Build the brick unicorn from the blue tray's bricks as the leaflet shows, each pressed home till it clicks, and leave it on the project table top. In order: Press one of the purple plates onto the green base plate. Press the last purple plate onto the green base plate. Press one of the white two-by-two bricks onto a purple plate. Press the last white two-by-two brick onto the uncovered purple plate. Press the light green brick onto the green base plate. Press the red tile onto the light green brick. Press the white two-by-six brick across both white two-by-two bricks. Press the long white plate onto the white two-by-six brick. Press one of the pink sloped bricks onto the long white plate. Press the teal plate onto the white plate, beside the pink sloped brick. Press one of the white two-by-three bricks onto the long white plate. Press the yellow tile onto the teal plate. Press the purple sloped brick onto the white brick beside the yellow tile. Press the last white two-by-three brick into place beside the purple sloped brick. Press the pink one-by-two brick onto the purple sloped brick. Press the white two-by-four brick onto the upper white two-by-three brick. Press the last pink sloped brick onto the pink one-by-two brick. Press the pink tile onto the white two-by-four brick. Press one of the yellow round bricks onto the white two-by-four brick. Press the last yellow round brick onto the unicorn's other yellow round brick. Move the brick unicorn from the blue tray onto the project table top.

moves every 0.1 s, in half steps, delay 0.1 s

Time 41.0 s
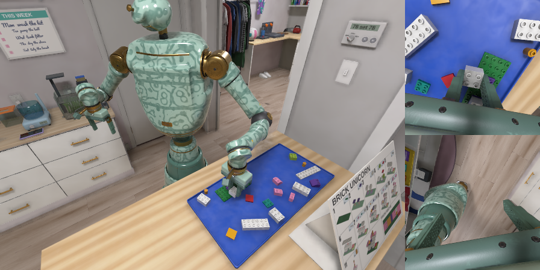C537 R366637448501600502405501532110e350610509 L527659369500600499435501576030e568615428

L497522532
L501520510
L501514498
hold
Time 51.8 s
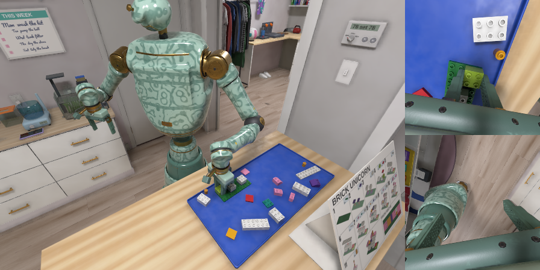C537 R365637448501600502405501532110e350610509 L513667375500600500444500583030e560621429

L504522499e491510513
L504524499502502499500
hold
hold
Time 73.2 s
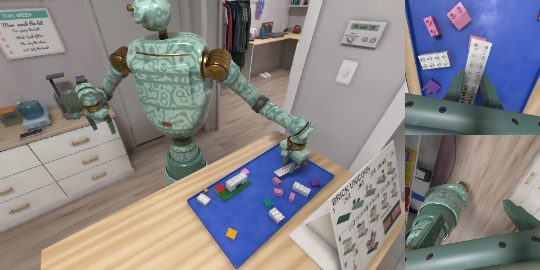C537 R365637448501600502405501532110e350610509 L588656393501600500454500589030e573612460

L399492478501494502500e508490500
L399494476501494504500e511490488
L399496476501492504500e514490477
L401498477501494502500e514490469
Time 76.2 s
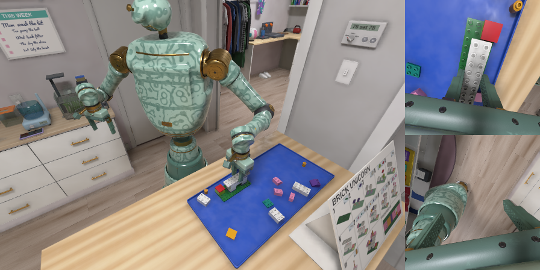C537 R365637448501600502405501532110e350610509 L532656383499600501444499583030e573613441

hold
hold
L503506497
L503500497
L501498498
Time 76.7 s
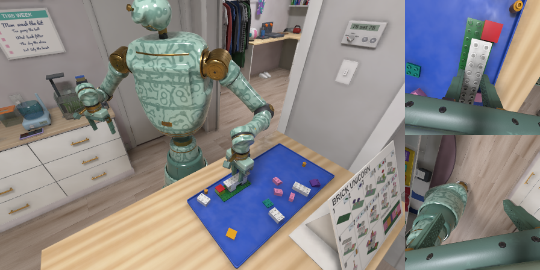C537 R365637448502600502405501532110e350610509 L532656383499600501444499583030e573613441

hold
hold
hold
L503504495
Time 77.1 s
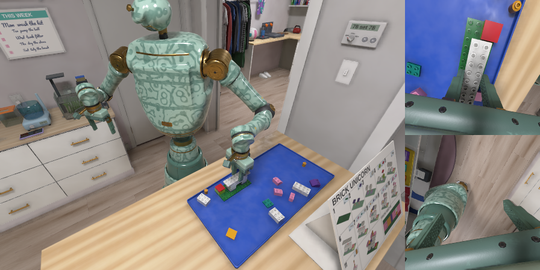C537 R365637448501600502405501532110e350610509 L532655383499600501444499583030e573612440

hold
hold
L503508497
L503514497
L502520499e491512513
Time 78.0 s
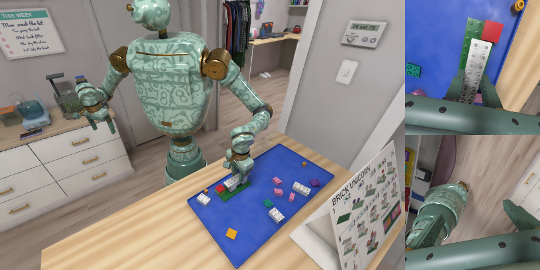C537 R365637448502600502405501532110e350610509 L533657383500600499444500583031e572614442

hold
hold
L502526499
L502518499
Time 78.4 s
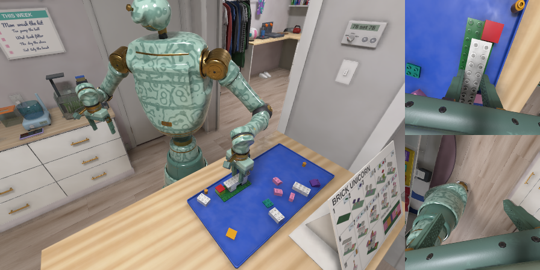C537 R365637448502600502405501532110e350610509 L533657382500600499444500583030e572614442

L501512498
L501508498502500501511
hold
L501506498
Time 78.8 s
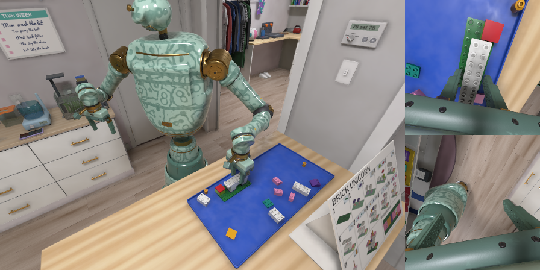C537 R366637448501600502405501532110e350610509 L533657383499600500444500583041e572614441

hold
L501500498
L506488498
L518476499500500500503e521478500
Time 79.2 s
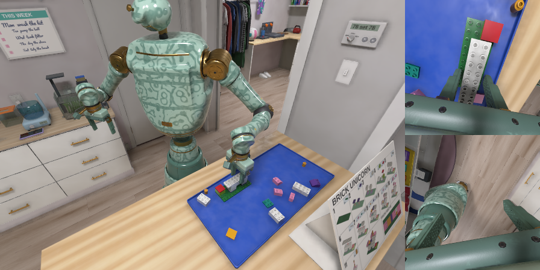C537 R365637448501600502405501532110e350610509 L533657383499600500444499583041e572614441

L554478500502502499500e525476522
L590486502502506499500e524478545
L608500505500510500500e513488559
L614512505499510498500e501498560
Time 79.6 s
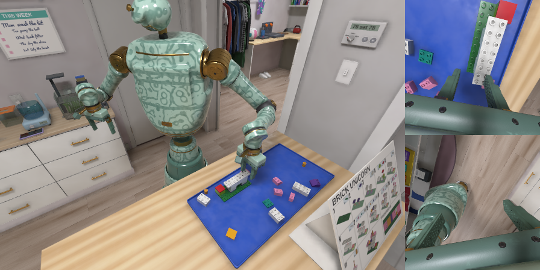C537 R365637448501600502405501532110e350610509 L546652384499600501447499585044e576610445

L614524505499510498500e490508551
L612534506501510498500e484514543
L598540506501508498500
L582538502499506498500
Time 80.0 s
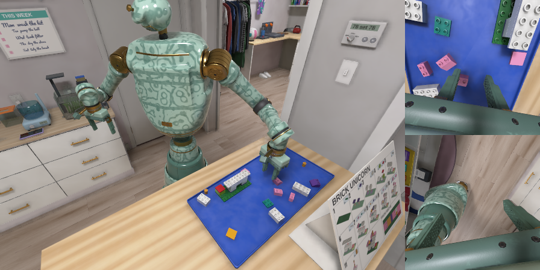C537 R365637448502600502405501532110e350610509 L570656386499600501453499588044e574612454

L557532502
L534526500
L516518497
L505510496
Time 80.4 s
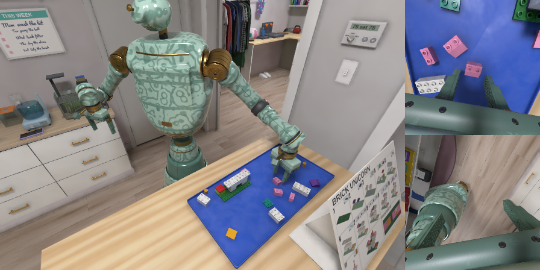C537 R366637448501600502405501532110e350610509 L580662387499600500455500589044e572614455

hold
hold
hold
hold
L501514498
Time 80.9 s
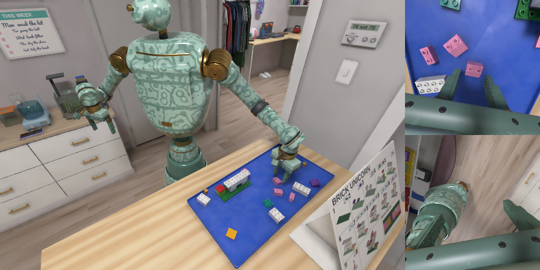C537 R366637448501600502405501532110e350610509 L580662387500600500455500589044e572614455

L501524498e486512515
L501530498
L501532498500498500500
L504528499
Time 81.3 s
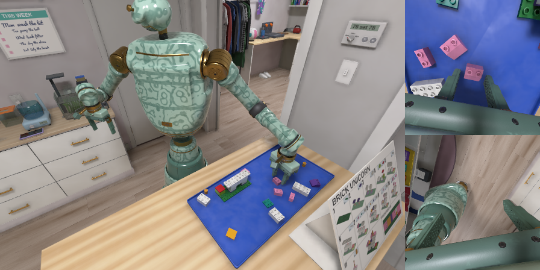C537 R365637448501600502405501532110e350610509 L580666387500600500455500589044e569616455

L501520498
hold
hold
hold
L503504497500500500460
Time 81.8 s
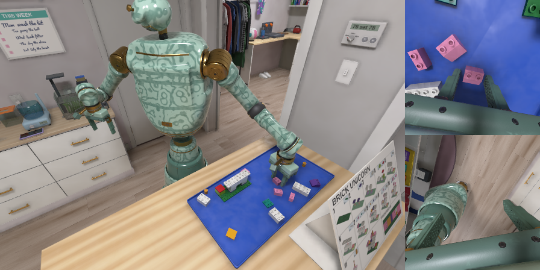C537 R365637448501600502405501532110e350610509 L580669387500600500454500589044e568617455

L503506497500500500460
L503506497500500500460
L501506498502500499490
L501506498502500499490
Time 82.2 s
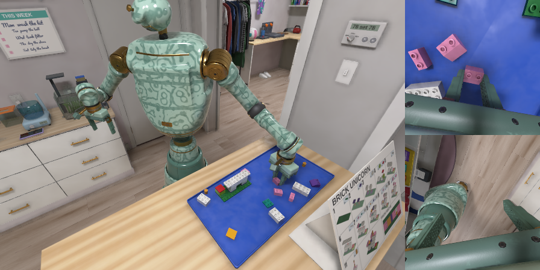C537 R365637448501600502405501532110e350610509 L580669387500600500454500589030e568617455

L501506496500500500490
hold
hold
hold
L503506497
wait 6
L501490498
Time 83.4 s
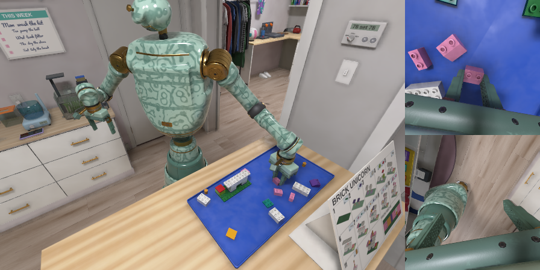C537 R365637448501600502405501532110e350610509 L580669387500600500454500589030e568617455

L493470498
L466452500501498502500
L437444500501494502500e520476519
L415448503501492502500e523474514
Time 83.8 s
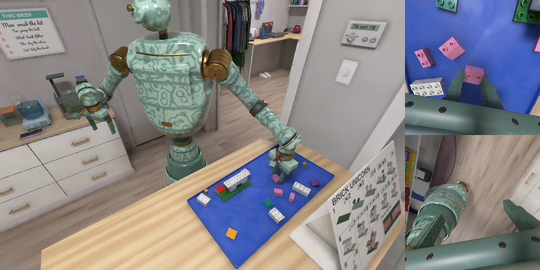C537 R366637448501600502405501532110e350610509 L577662387500600500453500588030e571615456

L402456502501490502500e528470504
L397466504501490502500e531470491
L399478503501490502500e525474480
L418496504501492504500e513486479
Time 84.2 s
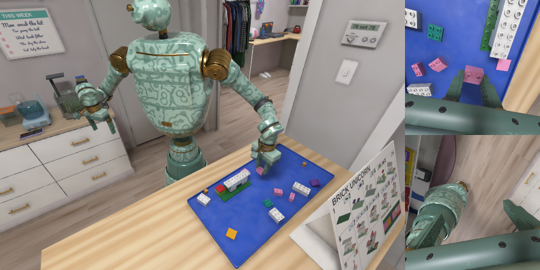C537 R365637448501600502405501532110e350610509 L556651388501600499447501585030e576610455

L440510503e502496487
L469516501501498502500e497504497
L491516497
L499512496
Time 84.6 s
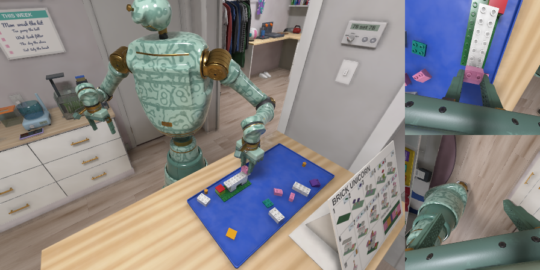C537 R366637448501600502405501532110e350610509 L543651390500600500444500583030e577609451

hold
hold
L503506497
hold
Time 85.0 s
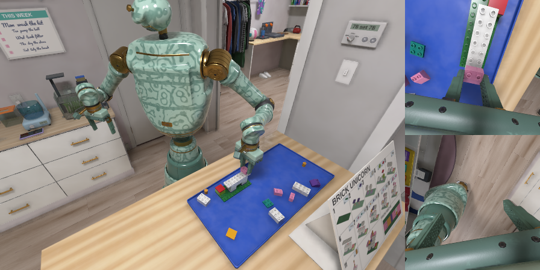C537 R365637448501600502405501532110e350610509 L543652389500600500444500583030e576610451

hold
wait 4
L501502496
hold
hold
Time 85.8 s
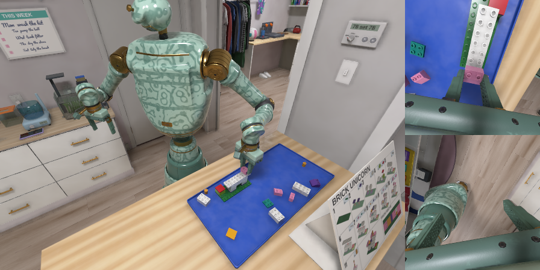C537 R366637448501600502405501532110e350610509 L543652389500600500444500583030e576610451

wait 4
L503508497
L503514497
L503516497
L503514497
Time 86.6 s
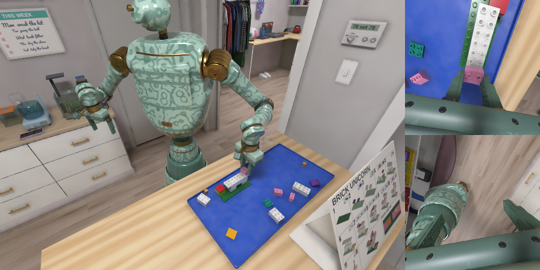C537 R366637448501600502405501532110e350610509 L543653389500600500444500583030e575611452

hold
L503510497
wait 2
L503514497
L503520497
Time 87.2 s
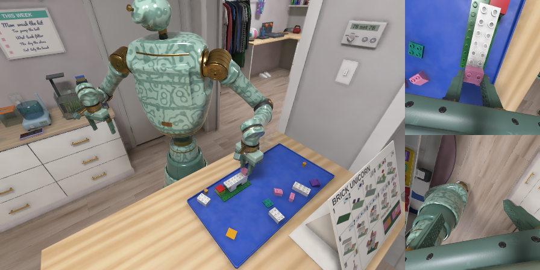C537 R365637448501600502405501532110e350610509 L543654389499600500444500583030e575611452

L504522499
L504522499
hold
L504524499
hold
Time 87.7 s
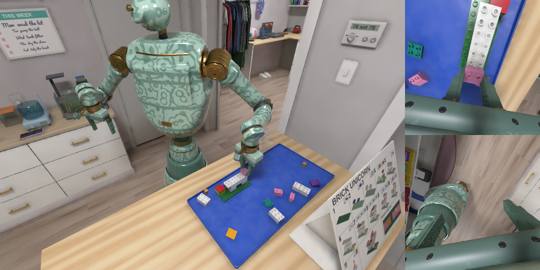C537 R365637448502600502405501532110e350610509 L543654389500600500444500583030e575612452

hold
L503516497
L501508498500500500511e497502509
hold
L501506498
hold
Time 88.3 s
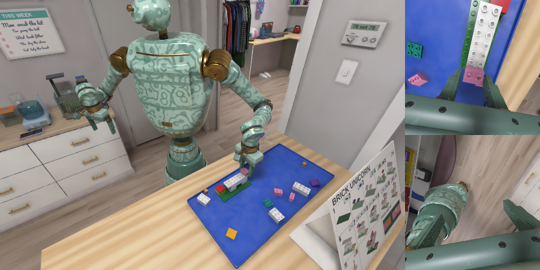C537 R366637448501600502405501532110e350610509 L543655389500600500444500583041e574612452

L501500498
L503488495
L504472493500498500500
L513454479500482500500
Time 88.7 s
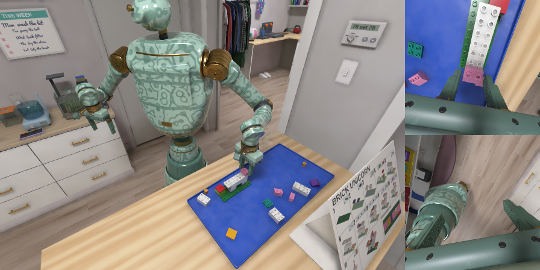C537 R365637448501600502405501532110e350610509 L543653389500600500444500583041e575611452

L524448461501462502503
L534468446501444502500e531456457
L536494439501430502500e516474462
L535508443500424500500e509482468
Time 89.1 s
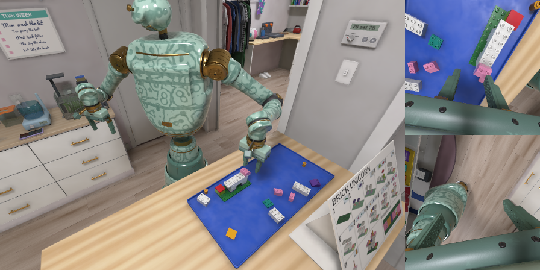C537 R365637448501600502405501532110e350610509 L547643383499600500424500565044e582602443

L534512446500424500500e506484473
L533520448500424500500e501490477
L533528448498424501500e498496480
L533536448498424501500e494504481
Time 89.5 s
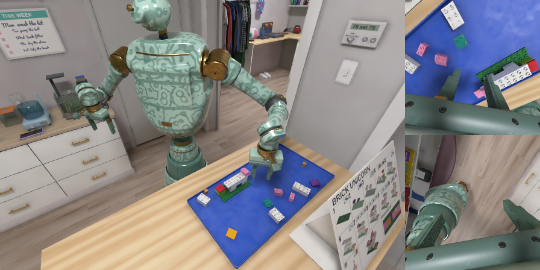C537 R365637448501600502405501532110e350610509 L554645371500600500401500513044e583600436

L531544451500428500500e488512481
L527558456500442500500
L519566467498462501500
L511556480498482501500
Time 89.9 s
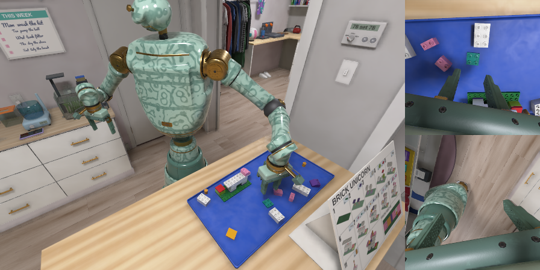C537 R366637448501600502405501532110e350610509 L561654362500600501408500462044e579603429

L505538490
L501522496
L501510498
hold
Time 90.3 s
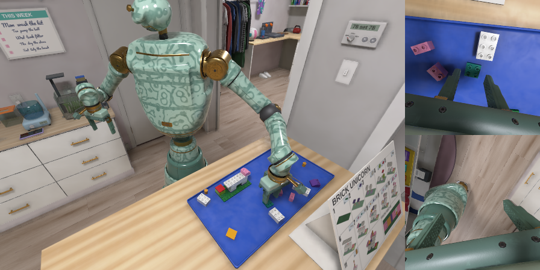C537 R366637448501600502405501532110e350610509 L562662360499600500411499455044e576607429

hold
L501516498
L501528498
L501536498
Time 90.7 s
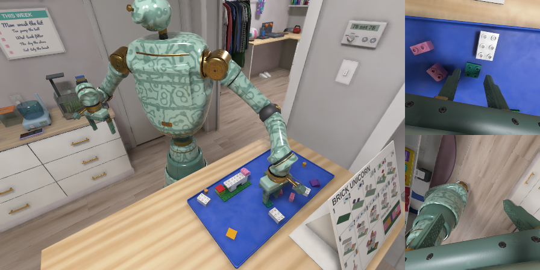C537 R365637448501600502405501532110e350610509 L562663360499600500411499455044e575608429

L501538498500502500500e488516514
L503530497
L503520495
hold
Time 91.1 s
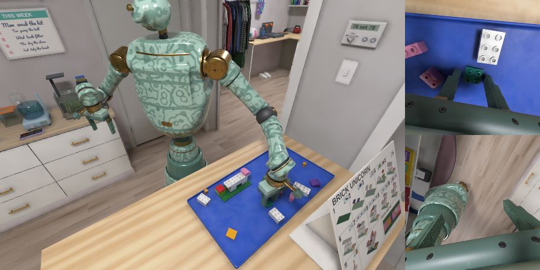C537 R365637448501600502405501532110e350610509 L562669360499600500410499456044e572611430

hold
hold
L503506497500500500460
L503506495500500500460
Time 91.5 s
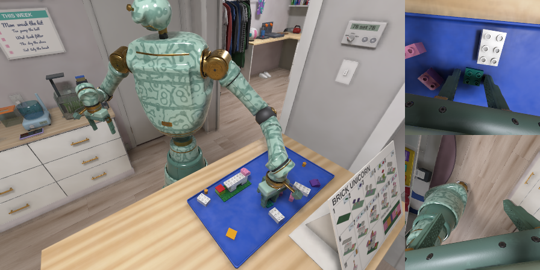C537 R366637448501600502405501532110e350610509 L562670360500600500410499456044e572611429

L501506496500500500464
hold
hold
hold
L501488498
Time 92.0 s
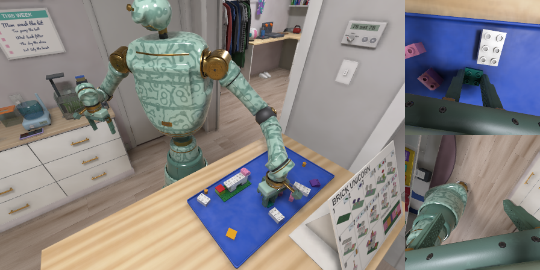C537 R366637448501600502405501532110e350610509 L561670360500600499410499456030e572611430

L499468498502504499500
L490444507502522499500
L476430518500544500500
L468434526501564502500e536464523
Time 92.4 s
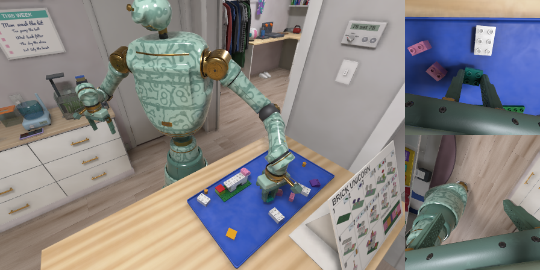C537 R366637448501600502405501532110e350610509 L560660362500600499406500466030e575608430

L465448529502574501500e527472519
L462456528502578501500e524474516
L463464530501580502500e519478515
L458482535501580502500e512490519
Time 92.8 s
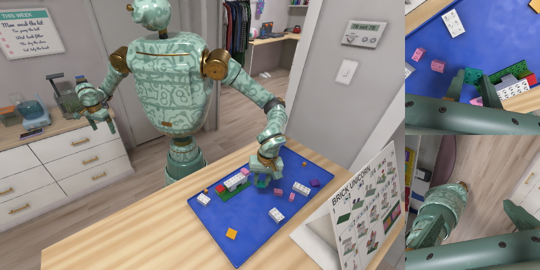C537 R365637448501600502405501532110e350610509 L552648369499600499402499521030e581602433

L453498539500580500500e504500522
L445506546500578500500e499508523
L442514549500572500500e495514525
L455528539501548502500e489522524
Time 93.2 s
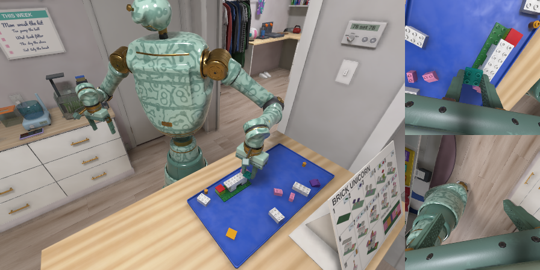C537 R365637448501600502405501532110e350610509 L540646379498600499430500572030e581603437

L472540525501524502500e483526526
L486536510
L496524501500502500500
L501514498
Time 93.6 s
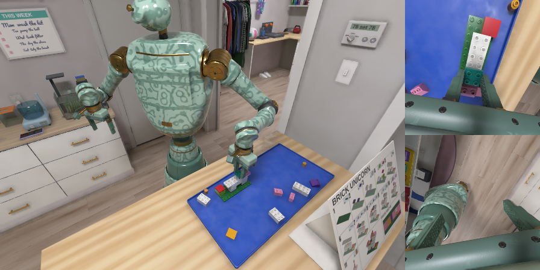C537 R366637448501600502405501532110e350610509 L534652384497600499444499583030e577609442

hold
hold
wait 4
L506504498
L510506499
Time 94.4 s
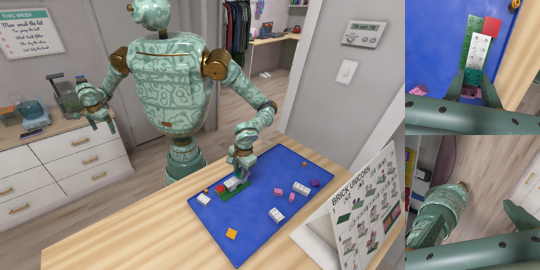C537 R366637448501600502405501532110e350610509 L535653384497600499444499583030e576609442

L508506500
L506506500
L504510499
L503512497
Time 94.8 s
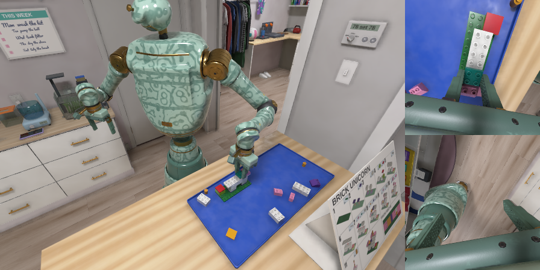C537 R366637448501600502405501532110e350610509 L536653385497600499444499583030e577609444

L503512497
L501512498
L501512498
hold
